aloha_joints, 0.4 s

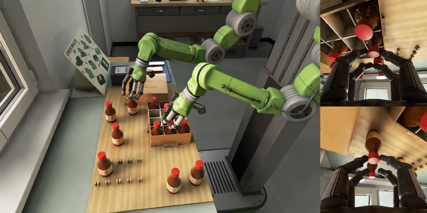R joints -7 -3 32 79 159 98 41, 589 -92 906, 42 21 -88, -45 89 0, 24, tips 18 -19 147, 18 20 147, -18 18 146, -18 -18 146. L joints -15 -34 37 108 150 98 60, 435 101 909, 46 -13 -88, 27 96 0, 25, tips 18 20 146, 18 -21 147, -18 -8 142, -18 6 142. Torso joints 778. Base. Camera 538 655 1454, -10 -76 -64, -99 12 1
[-0.263, -0.597, 0.638, 1.883, 2.623, 1.714, 1.043, 0.20, 0.018, 0.020, 0.146, 0.018, -0.021, 0.147, -0.018, -0.008, 0.142, -0.018, 0.006, 0.142, -0.129, -0.049, 0.564, 1.374, 2.777, 1.714, 0.723, 0.19, 0.018, -0.019, 0.147, 0.018, 0.020, 0.147, -0.018, 0.018, 0.146, -0.018, -0.018, 0.146, 0.778, 0.000, 0.000, 0.000]

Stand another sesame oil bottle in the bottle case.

[-0.230, -0.614, 0.698, 1.914, 2.595, 1.814, 0.964, 0.32, 0.018, 0.029, 0.146, 0.018, -0.028, 0.147, -0.018, -0.024, 0.146, -0.018, 0.024, 0.146, -0.125, -0.060, 0.622, 1.405, 2.744, 1.816, 0.659, 0.04, 0.018, 0.008, 0.133, 0.018, -0.019, 0.124, -0.018, -0.017, 0.128, -0.018, 0.017, 0.127, 0.778, 0.000, 0.000, 0.000]
